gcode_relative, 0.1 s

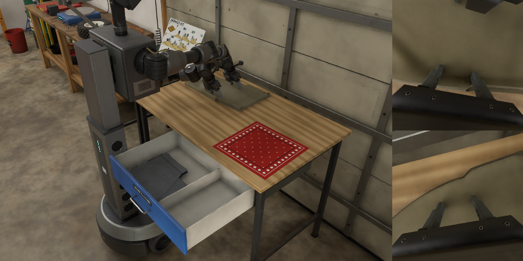R 755 -75 185, 43 1 -90, 2 -100 0, 65. L 584 -79 185, 42 1 -91, 2 -100 0, 67. Base. Camera -678 -1527 1226, 50 66 -56, 79 -62 -3

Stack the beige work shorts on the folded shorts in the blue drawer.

T1 G91 G1 X0.0 Y0.1 Z-0.5
T2 G91 G1 X0.8 Y0.4 Z-1.4 A0.0 B0.0 C0.0 S65.7
